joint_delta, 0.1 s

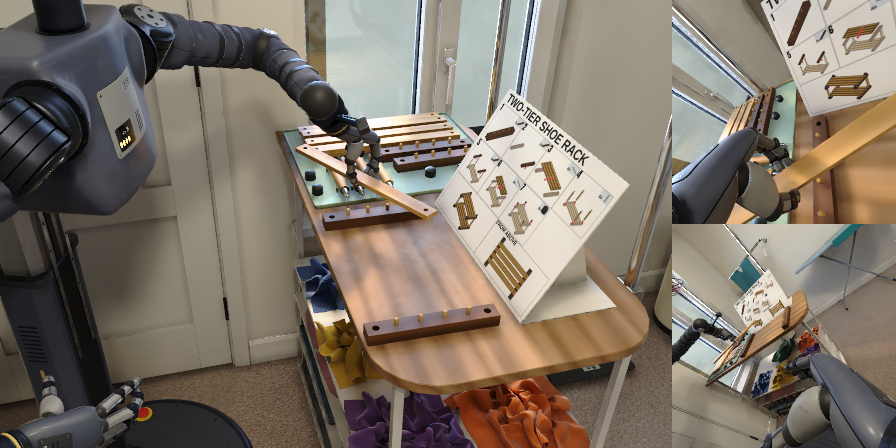R joints -46 21 51 106 119 -99 -9, 164 -347 105, -20 95 -24, 98 17 -14, 96, tips 15 -12 123, 21 106 124, 4 106 125, -13 107 122, -28 104 102. L joints 57 56 -72 121 34 -103 106, 487 296 107, 1 0 -100, -65 -76 -1, 28, tips 15 -22 124, 24 -65 126, 7 -65 125, -10 -43 56, -22 -41 51. Torso joints 767. Base. Camera 587 -968 806, -10 83 -55, 99 12 -1

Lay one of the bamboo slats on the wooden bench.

R500500501501501500501500 L517430475492481498472485t501492499i499504498m500503498r500501501l500500500 T499 B500500500
